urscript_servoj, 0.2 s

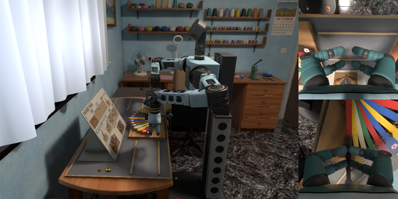R joints 86 37 -101 127 74 -80 63, 344 -70 94, 8 3 -100, 87 48 8, 1, tips 19 -9 108, 19 8 108, -19 9 108, -19 -9 108. L joints 93 97 -104 133 82 -82 -54, 324 360 114, 0 0 -100, 0 100 0, 13, tips 19 15 109, 19 -15 109, -19 -15 109, -19 15 109. Torso joints 684. Base. Camera 320 1376 662, 3 -95 -32, -100 -3 1
servoj([1.4949, 0.6450, -1.7607, 2.2199, 1.2990, -1.3880, 1.1018]) # right
rq_move(253) # right
set_thumb([0.019, -0.009, 0.108]) # right
set_index([0.019, 0.008, 0.108]) # right
set_middle([-0.019, 0.009, 0.108]) # right
set_ring([-0.019, -0.009, 0.108]) # right
servoj([1.6293, 1.7012, -1.8220, 2.3152, 1.4328, -1.4375, -0.9434]) # left
rq_move(225) # left
set_thumb([0.019, 0.015, 0.109]) # left
set_index([0.019, -0.015, 0.109]) # left
set_middle([-0.019, -0.015, 0.109]) # left
set_ring([-0.019, 0.015, 0.109]) # left
set_torso([0.684])
set_base([0.000, 0.000, 0.0000])

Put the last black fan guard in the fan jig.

servoj([1.4542, 0.4237, -1.7341, 2.1940, 1.2597, -1.4520, 1.4526]) # right
rq_move(255) # right
set_thumb([0.019, -0.006, 0.107]) # right
set_index([0.019, 0.004, 0.105]) # right
set_middle([-0.019, 0.005, 0.105]) # right
set_ring([-0.019, -0.004, 0.105]) # right
servoj([1.6293, 1.7024, -1.8221, 2.3156, 1.4332, -1.4365, -0.9444]) # left
set_base([0.000, 0.000, -0.0002])
